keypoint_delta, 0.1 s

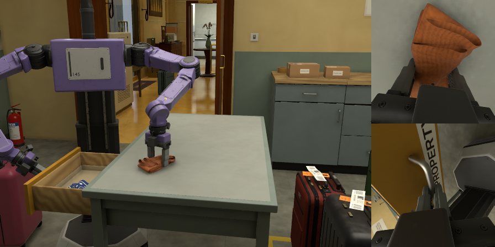R -621 633 1480, 76 63 13, -65 76 11, 10. L -112 523 1362, 0 100 0, -84 0 54, 58. Base. Camera 682, 0 26 97, 100 0 0

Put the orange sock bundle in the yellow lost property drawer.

R496504503490511501502496499 L500502501510500496493500507 B500500500
